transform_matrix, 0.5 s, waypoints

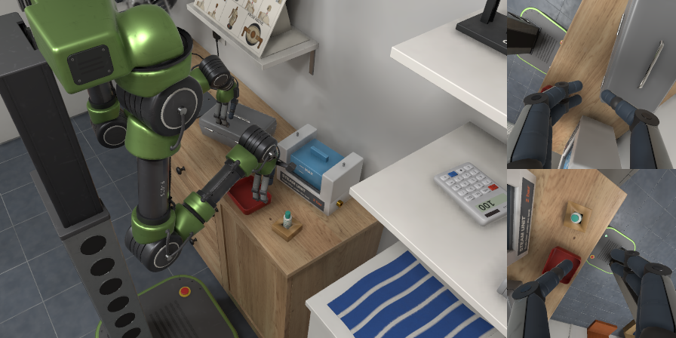R 370 -139 198, -4 -3 -100, -81 -59 5, 55, tips 0 -37 145, 12 36 147, -12 36 147. L 455 216 180, -5 -2 -100, 87 49 -5, 27, tips 0 23 146, 12 -21 146, -12 -21 146. Base. Camera -162 -921 1232, 38 60 -71, 84 -55 -2
right matrix: 0.590 -0.806 -0.043 0.370 -0.808 -0.589 -0.030 -0.139 -0.001 0.052 -0.999 0.198; gripper: 0.055; thumb: 0.000 -0.037 0.145; index: 0.012 0.036 0.147; middle: -0.012 0.036 0.147
left matrix: -0.494 0.868 -0.052 0.455 0.870 0.493 -0.018 0.216 0.010 -0.054 -0.998 0.180; gripper: 0.027; thumb: 0.000 0.023 0.146; index: 0.012 -0.021 0.146; middle: -0.012 -0.021 0.146
base: 0.000 0.000 0.000

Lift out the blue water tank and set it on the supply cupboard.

right matrix: 0.590 -0.806 -0.042 0.370 -0.808 -0.589 -0.028 -0.139 -0.002 0.051 -0.999 0.198; gripper: 0.056; thumb: 0.000 -0.038 0.145
left matrix: -0.220 0.974 -0.059 0.500 0.976 0.219 -0.010 0.028 0.003 -0.060 -0.998 0.215; index: 0.012 -0.020 0.146; middle: -0.012 -0.020 0.146
